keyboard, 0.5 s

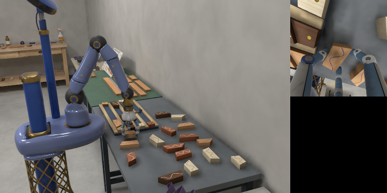R -118 766 1601, 1 100 0, 20 0 -98, 59, tips 0 -37 151, 33 19 151, -33 19 150. Base. Camera 807, -1 32 95, 100 3 0

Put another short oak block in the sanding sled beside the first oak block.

> a2 r57 w29 q10 x15
